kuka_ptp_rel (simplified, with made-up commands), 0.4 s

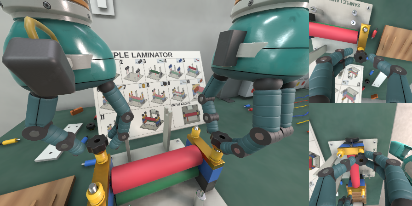R joints 118 56 -108 127 102 -59 -111, 327 -107 152, -3 2 -100, -95 -30 2, 19, tips 0 -19 144, 12 17 147, -12 19 146. L joints 84 50 -68 128 -94 91 -150, 322 90 144, 1 0 -100, -42 91 0, 32, tips 0 26 145, 12 -24 147, -12 -24 146. Torso joints 481. Base. Head 0 26. Camera 200 0 267, 90 0 -44, 0 -100 0

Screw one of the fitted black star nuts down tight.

R: PTP_REL {A1 -0.85, A2 -0.50, A3 -0.21, A4 -0.53, A5 -0.34, A6 0.32, A7 -0.18}
R: GRIP(4.0)
L: PTP_REL {A1 -0.28, A2 -0.41, A3 0.62, A4 -0.45, A5 0.30, A6 1.09, A7 46.58}
L: GRIP(34.0)
L: SET_thumb({thumb_x 0.0, thumb_y 0.6, thumb_z 1.0})
L: SET_middle({middle_x 0.0, middle_y -1.0, middle_z 0.1})
